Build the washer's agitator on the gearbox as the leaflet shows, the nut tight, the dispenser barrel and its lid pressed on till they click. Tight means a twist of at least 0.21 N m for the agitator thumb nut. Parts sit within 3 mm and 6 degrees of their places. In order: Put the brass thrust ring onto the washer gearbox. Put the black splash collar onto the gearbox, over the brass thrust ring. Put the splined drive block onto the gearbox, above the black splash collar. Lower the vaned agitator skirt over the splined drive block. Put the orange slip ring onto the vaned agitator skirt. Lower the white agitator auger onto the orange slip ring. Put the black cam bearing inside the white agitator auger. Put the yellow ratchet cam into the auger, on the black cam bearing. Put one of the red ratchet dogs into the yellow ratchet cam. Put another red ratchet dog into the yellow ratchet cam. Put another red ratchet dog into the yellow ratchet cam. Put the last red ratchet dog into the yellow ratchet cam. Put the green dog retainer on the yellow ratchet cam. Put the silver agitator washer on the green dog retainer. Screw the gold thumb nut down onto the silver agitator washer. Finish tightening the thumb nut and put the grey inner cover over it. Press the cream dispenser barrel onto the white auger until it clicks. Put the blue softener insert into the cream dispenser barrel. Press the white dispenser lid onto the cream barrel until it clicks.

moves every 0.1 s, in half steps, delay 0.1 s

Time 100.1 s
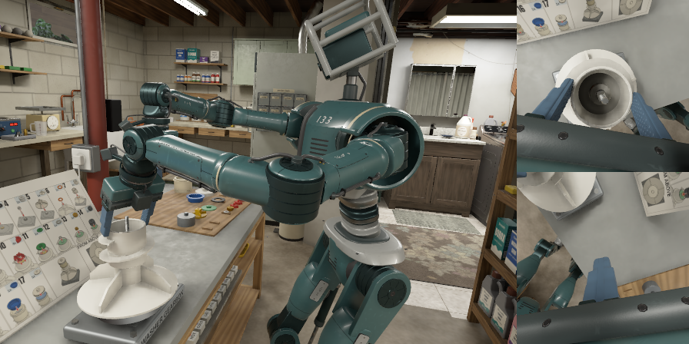C512 R433554468500600500411500545000e467513533 L428570420468591528566500575079e512530370

L500498500
hold
hold
L500500500
L500498500
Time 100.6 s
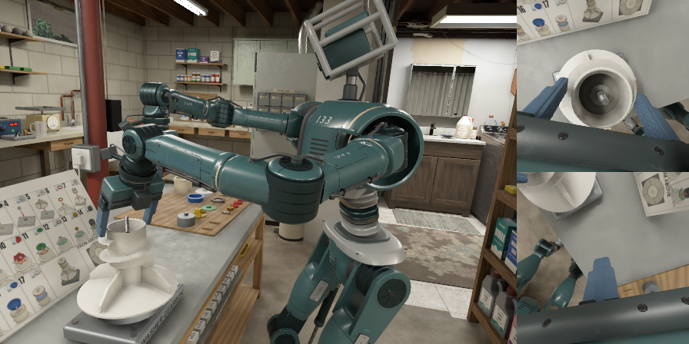C512 R432554468500600500411500545000e467513533 L428570420468591528566500575093e512530370

L500480500
L502456501498498499500
L506442501497488496500
L513440500495476493460
L520460496490456484460
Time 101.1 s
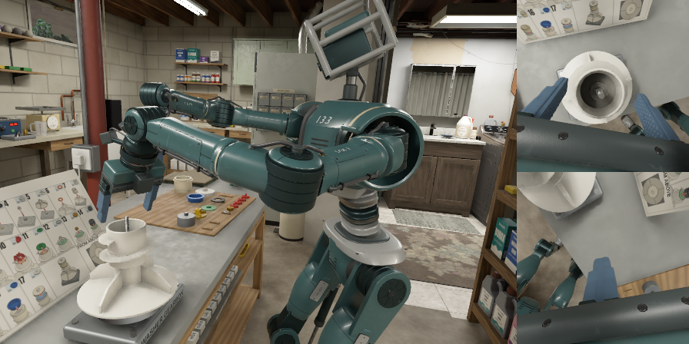C512 R432554468500600500411500545000e467513533 L430558420468592523559500581088e511524370

L523482493487436476460
L525492494487426472460
L530494497492426470500
L534494499497426470500e481476526
L531494500501430471500
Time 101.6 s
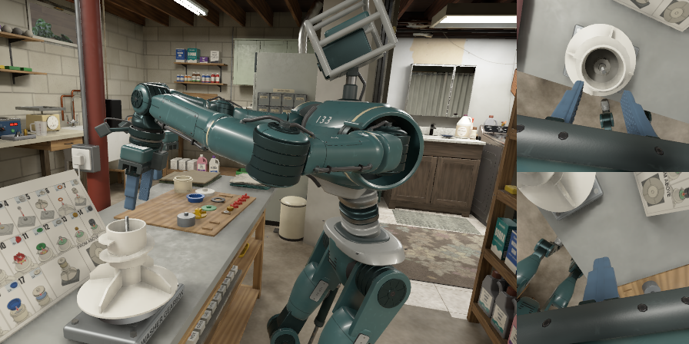C512 R432554469500600500411500545000e467513533 L438555419487599500497499600043e505517377

R500500500 L524496501502444479500
L519498502503462484500
L510498503502480492500
hold
L500500500
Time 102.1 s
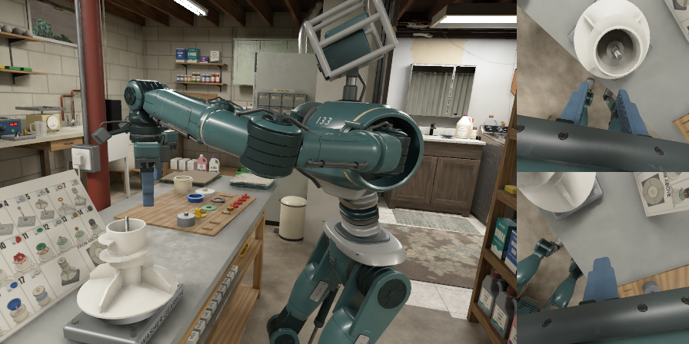C512 R432554469500600500411500545000e467514533 L442554420500600500466500594039e504516379

hold
B500500499
B500497493
B501492482
B502486468
B503481456
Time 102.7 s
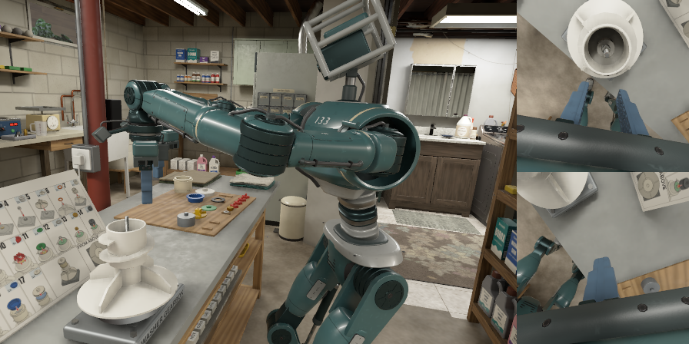C512 R431554478500600500413500549000e469514541 L438554429499600500471500596039e497516386

B503476446
B503473438
B503470431
B503469427
B503468425
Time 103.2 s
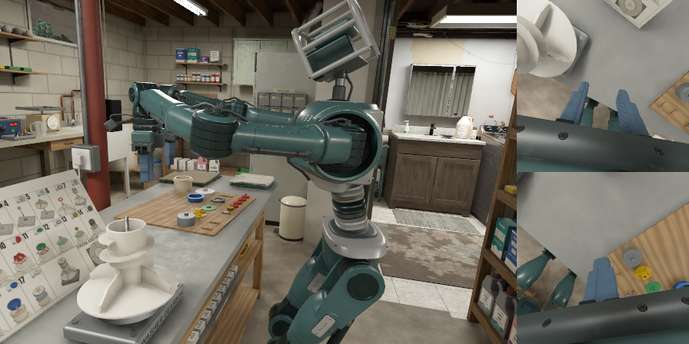C512 R430554527500600500428500569000e482514578 L424554477500600500495500600039e472516420

B502469427
B502470431
B503472436
B503476444
B502480453
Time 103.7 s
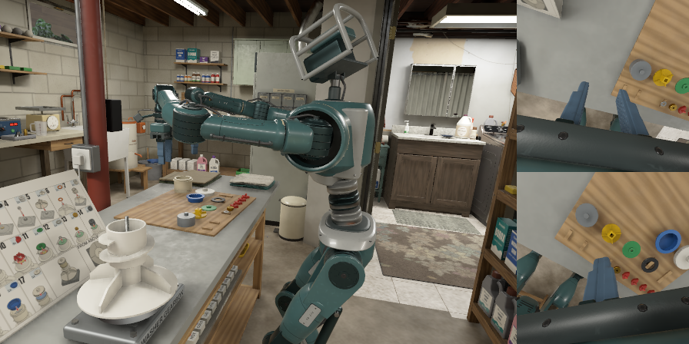C512 R442554576500600500447500585000e505514612 L424554529500600500521500598039e455516462

B502485465
B501491478
B500496491
hold
hold
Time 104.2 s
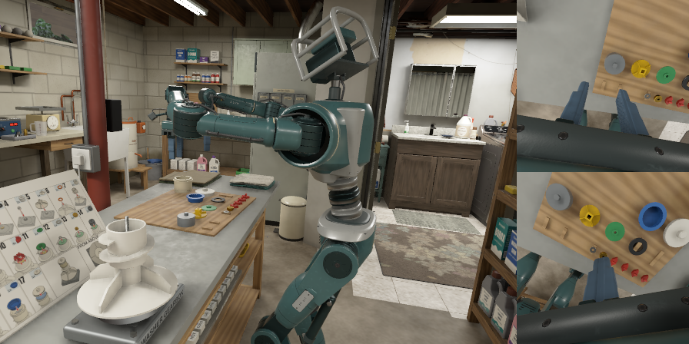C512 R448554589500600500454500589000e514514621 L427554544500600500528500596039e453516475

hold
hold
hold
hold
R506520516 L508518515
R511544537 L516540532
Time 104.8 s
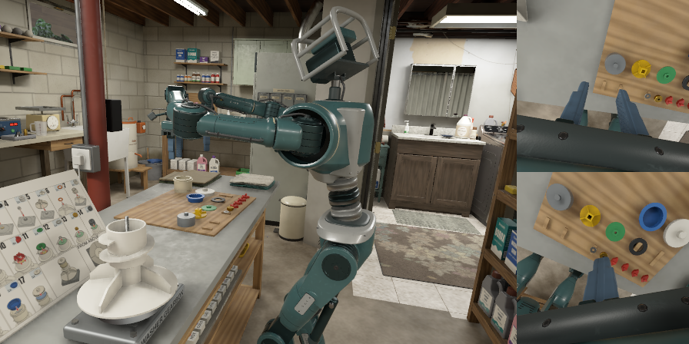C512 R448555589500600500454500589000e514514622 L427555544499600500528500596039e453516475

R516568559 L523562553
R519582571 L530578566
R522592575 L535586570
R523594576 L536588573
R522594578 L533588574
